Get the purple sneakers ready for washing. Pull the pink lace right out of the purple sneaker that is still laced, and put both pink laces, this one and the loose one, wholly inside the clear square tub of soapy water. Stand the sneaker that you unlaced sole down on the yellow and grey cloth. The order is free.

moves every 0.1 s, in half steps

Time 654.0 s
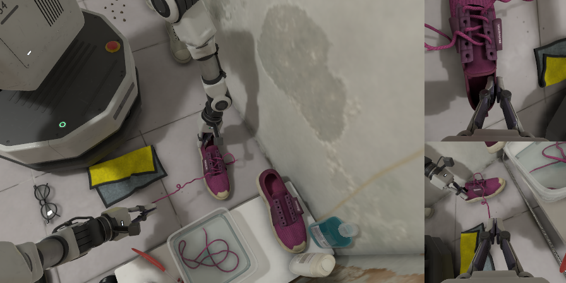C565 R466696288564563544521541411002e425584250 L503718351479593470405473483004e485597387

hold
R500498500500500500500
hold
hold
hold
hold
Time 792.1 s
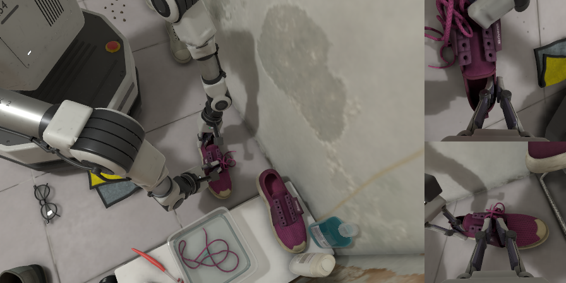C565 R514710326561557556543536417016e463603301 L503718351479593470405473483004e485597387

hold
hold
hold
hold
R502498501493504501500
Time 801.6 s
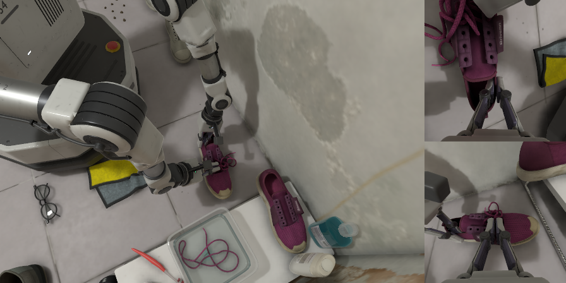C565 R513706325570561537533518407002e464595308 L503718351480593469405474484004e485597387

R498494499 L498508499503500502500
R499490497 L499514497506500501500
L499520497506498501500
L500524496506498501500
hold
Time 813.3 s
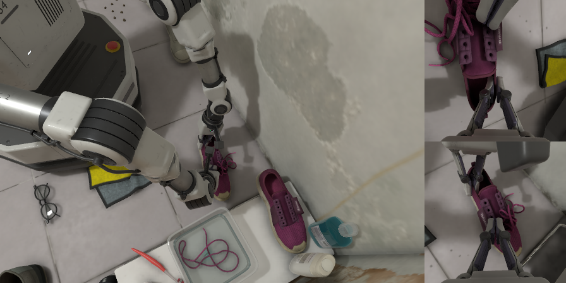C565 R512712325521580557598487483002e464600304 L503719350479594474405474482004e484599386

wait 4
R500496500
hold
hold
hold
R501486498
R502476497
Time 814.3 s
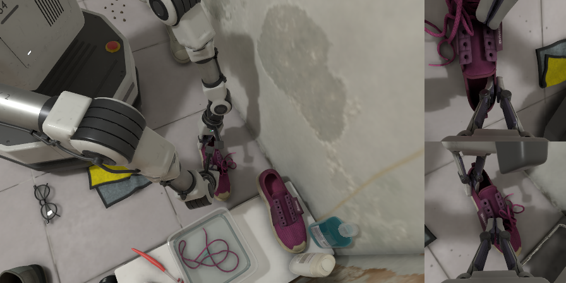C565 R512712325521580557598487483002e464599304 L503719350479594474405474482004e484599386

R502478497
hold
R500496500
hold
hold
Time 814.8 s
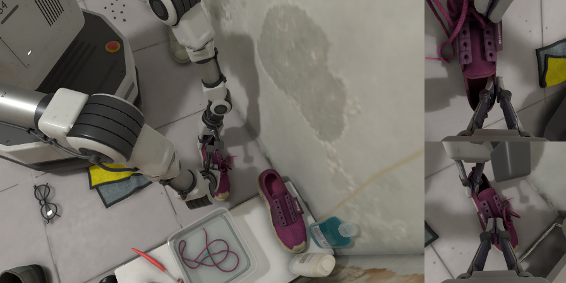C565 R512709324521580557598487483002e463596303 L503719350479594474405474482004e484599386

hold
hold
hold
R502484497
R506474494
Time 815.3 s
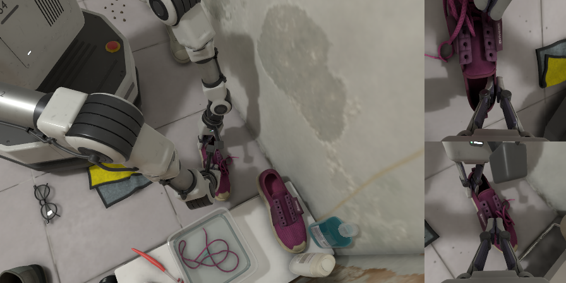C565 R513707324521580557598487483002e463596303 L503719350479594474405474482004e484599386

R506476494
hold
R500498500
hold
hold
R506484497
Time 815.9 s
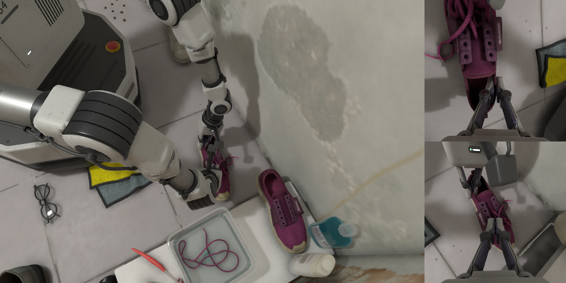C565 R513705323520580557598487483002e463594303 L503719350479594474405474482004e484599386

R513474493
R510476494
hold
hold
R500500500
hold
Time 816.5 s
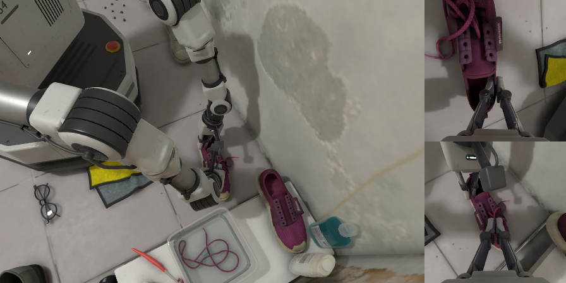C565 R515702322521580557598487483002e463592303 L503719350479594474405474482004e484599386

hold
R508486498
R515476494
R512480495
hold
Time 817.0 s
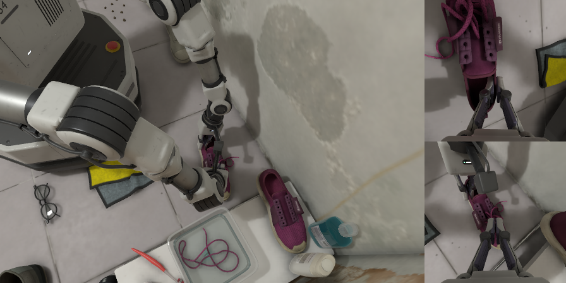C565 R517699322520580557598487483002e463590303 L503719350479594474405474482004e484599386

hold
hold
R507490499
R513484498
R510486499
hold
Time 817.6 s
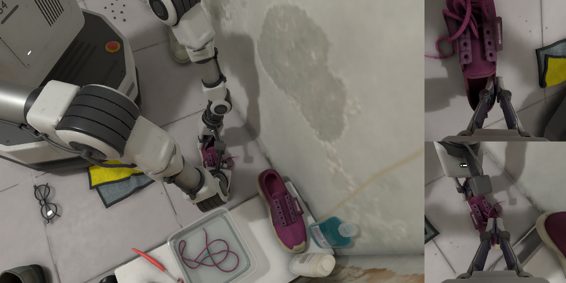C565 R519697321520580557598487483002e463590303 L503719350479594474405474482004e484599386

R502496501
hold
hold
R506492501
R511488501
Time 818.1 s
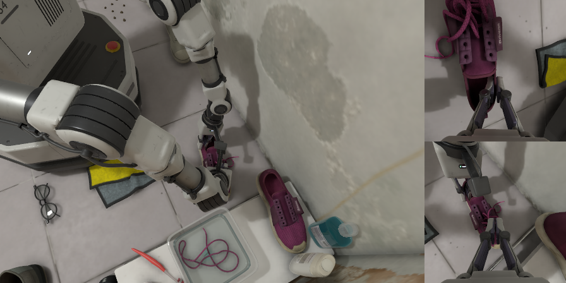C565 R520697322520580557598487483002e463590303 L503719350479594474405474482004e484598386

R509490500
hold
hold
hold
R497518498499508497500
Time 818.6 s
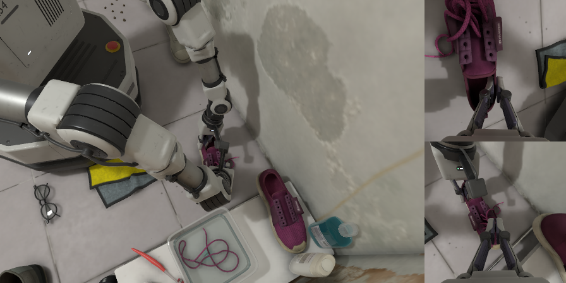C565 R521696322520580557598487483002e463590303 L503719350479594473405474482004e484598386

R492540498499514497500
R488550500498516499500
R488544500498514499500
R493524501498508499500
hold
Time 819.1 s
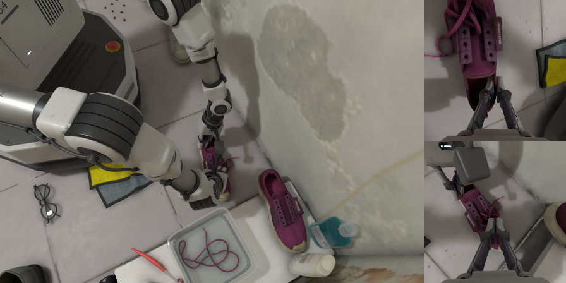C565 R519706321528580553595485472002e463595303 L503719350479594474405474482004e484599386

R499500502
hold
hold
hold
R500498500500500500518
hold
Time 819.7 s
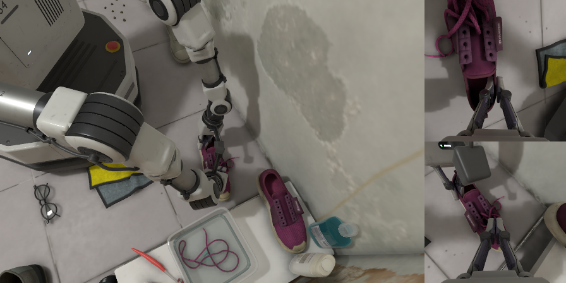C565 R519706322527580553595486473006e463595303 L503719350479594474405474482004e484599386

hold
hold
hold
hold
R483498502
R466496504
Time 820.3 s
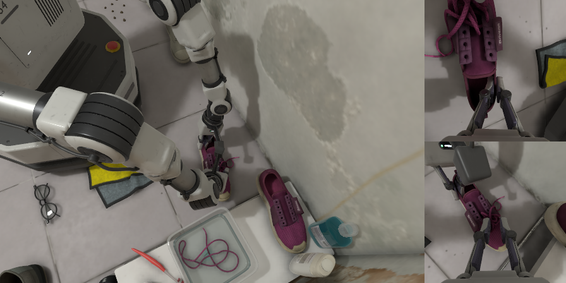C565 R518706322528580553595486473020e463595303 L503719350479594474405474482004e484599386

R460496502
R467498502
R478498502
hold
hold
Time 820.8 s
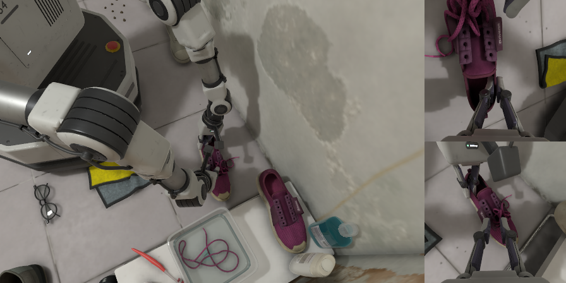C565 R511706322528580553595485472020e463591302 L503719350479594474405474482004e484599386

hold
R501512507500500500495
R502526513
R501530514
R500524512
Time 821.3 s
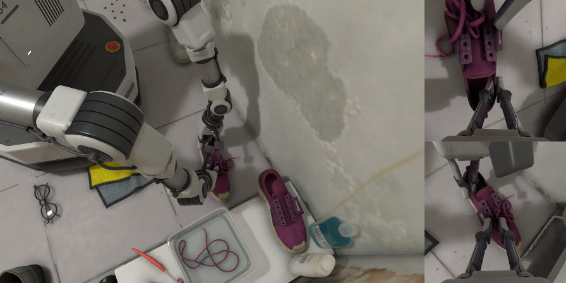C565 R511711324527580553595486473015e463595304 L503719350479594474405474482004e484599386

R499514506
hold
hold
hold
R497484494500502500504
R493472487502506501500
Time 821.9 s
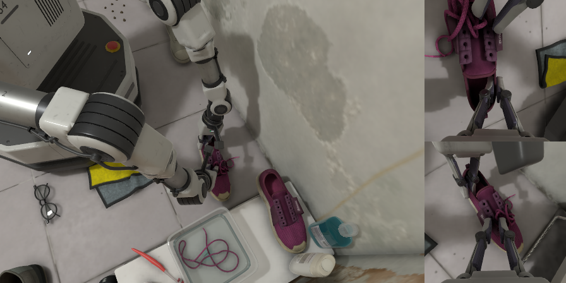C565 R511712325528580553595486472015e464596304 L503719350479594474405474482004e484599386

R494476490506514501500
R496492495511524504500
R497498498514530503500
R497496498516532504500
R497498498516532504500
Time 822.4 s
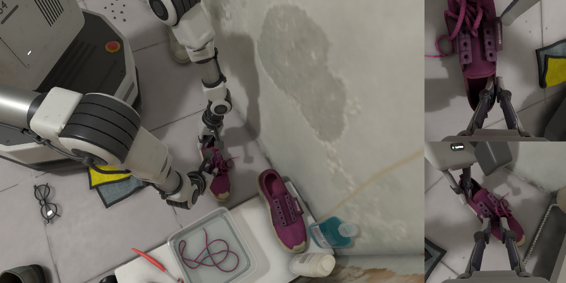C565 R510708323537576554587492452019e463593301 L503719350479594474405474482004e484599386

R498498499516534504500
R497498501517534503500
R496498500515534502500
R497500498514532503500
R497500498516532504500
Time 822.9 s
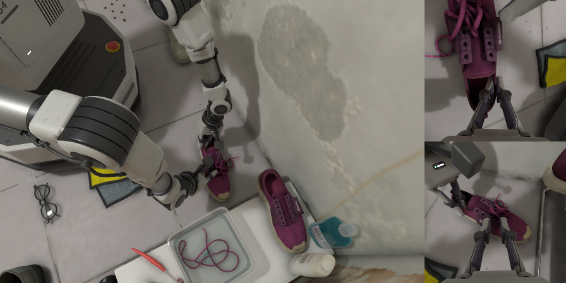C565 R509708322551570551569503428019e463594300 L503719350479594474405474482004e484599386

R496500500516534504500
R496500500516534504500
R496500500516532504500
R497500498514530503500
R497500498512526502500
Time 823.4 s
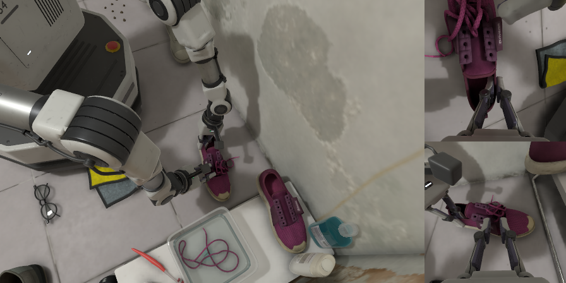C565 R509708322561565545547516413019e463595301 L503719350479594474405474482004e484599386

R496500500511522501500
R497500501506516501500
R500498500504510500500
R500498500
hold
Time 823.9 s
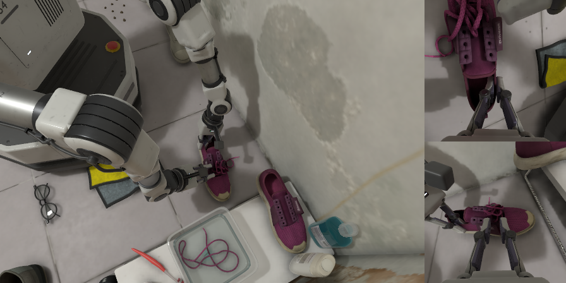C565 R508708322567563540533523408019e463596303 L503719350479594474405474482004e484599386

hold
hold
R509506505495500497495
R518514508491502492500
R522516510491502492500
R520514509
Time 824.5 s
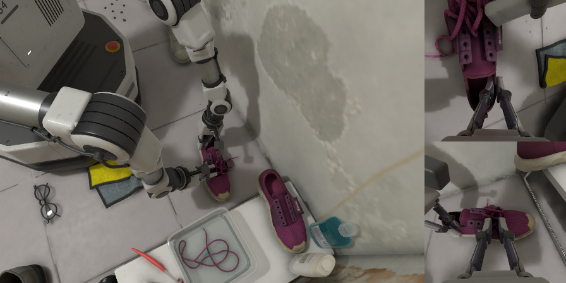C565 R511711323569562536533518407014e464599306 L503719350479594474405474482004e484599386

R518510508497500498500
R517508507
R509504505
R505504503
hold
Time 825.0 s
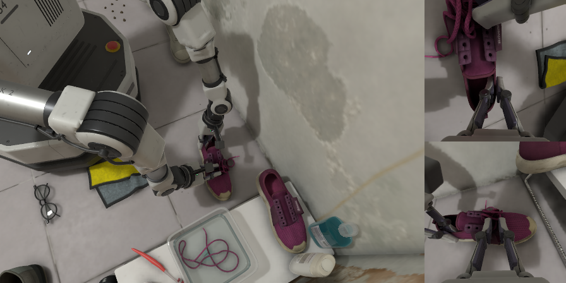C565 R514712324570562536533516407014e464600307 L503719350479594474406473481004e484599386

hold
R507504504
R509504505
R510504503
hold
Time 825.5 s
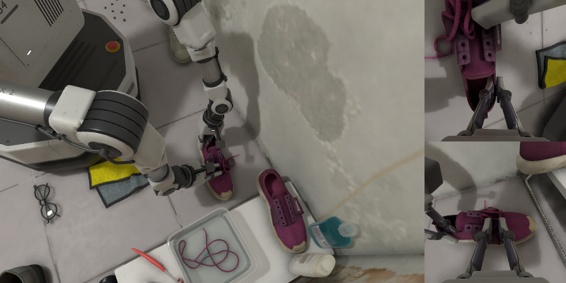C565 R515713324569562536533516407014e464601308 L504719350478594473406472480004e484599387

hold
hold
hold
hold
R503504502500502500493
R503504502500502500493
